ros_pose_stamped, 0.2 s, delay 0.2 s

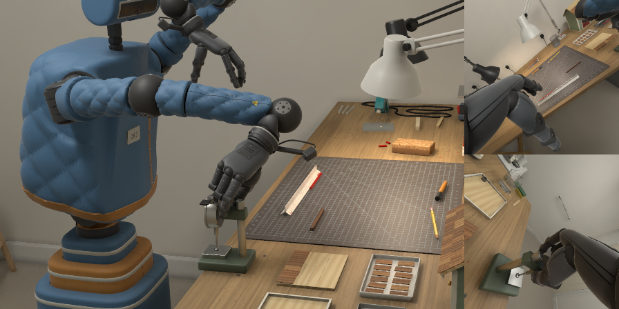R 594 -533 124, -42 -11 -90, -22 -95 22, 20, tips 17 21 124, 26 71 125, 6 44 75, -13 40 67. L 424 -84 279, 0 0 -100, -100 0 0, 96, tips 17 13 122, 29 -106 123, 6 -107 125, -18 -107 121. Camera 1065 -1885 668, -31 91 -29, 95 31 -5
right_pose: {position: {x: 0.5938, y: -0.5330, z: 0.1237}, orientation: {x: 0.966, y: -0.130, z: -0.205, w: 0.084}}
right_gripper: {position: 0.0198}
right_thumb: {thumb_x: 0.0166, thumb_y: 0.0213, thumb_z: 0.1238}
right_index: {index_x: 0.0257, index_y: 0.0712, index_z: 0.1247}
right_middle: {middle_x: 0.0056, middle_y: 0.0440, middle_z: 0.0749}
right_ring: {ring_x: -0.0131, ring_y: 0.0402, ring_z: 0.0669}
left_pose: {position: {x: 0.4241, y: -0.0836, z: 0.2790}, orientation: {x: 0.707, y: -0.707, z: -0.001, w: 0.000}}
left_gripper: {position: 0.0960}
left_thumb: {thumb_x: 0.0169, thumb_y: 0.0126, thumb_z: 0.1220}
left_index: {index_x: 0.0291, index_y: -0.1060, index_z: 0.1235}
left_middle: {middle_x: 0.0056, middle_y: -0.1069, middle_z: 0.1246}
left_ring: {ring_x: -0.0180, ring_y: -0.1070, ring_z: 0.1210}

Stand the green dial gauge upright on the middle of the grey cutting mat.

right_pose: {position: {x: 0.5927, y: -0.5331, z: 0.1183}, orientation: {x: 0.967, y: -0.130, z: -0.204, w: 0.085}}
right_gripper: {position: 0.0191}
right_thumb: {thumb_x: 0.0166, thumb_y: 0.0233, thumb_z: 0.1238}
right_index: {index_x: 0.0255, index_y: 0.0703, index_z: 0.1247}
right_middle: {middle_x: 0.0056, middle_y: 0.0441, middle_z: 0.0750}
right_ring: {ring_x: -0.0132, ring_y: 0.0402, ring_z: 0.0670}
left_pose: {position: {x: 0.4238, y: -0.0836, z: 0.2790}, orientation: {x: 0.707, y: -0.707, z: 0.000, w: 0.000}}
